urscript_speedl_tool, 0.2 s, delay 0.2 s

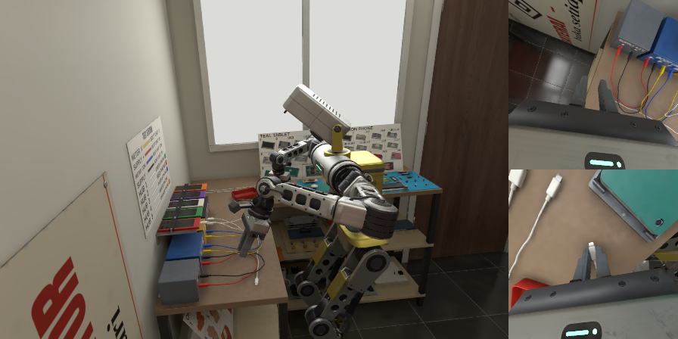R 113 713 1584, 11 98 16, 83 0 -55, 11. L -65 535 779, -42 90 -9, -22 0 97, 21. Base. Camera 740, -2 34 94, 100 6 0

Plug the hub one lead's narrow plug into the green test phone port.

speedl(in_tool([0.010, -0.006, -0.048, 0.14, -0.01, -0.68]), a=5) # right
rq_move(255) # right
speedl(in_tool([0.000, 0.000, 0.000, 0.00, 0.00, 0.00]), a=5) # left
rq_move(207) # left
set_base([0.000, 0.000, 0.00])
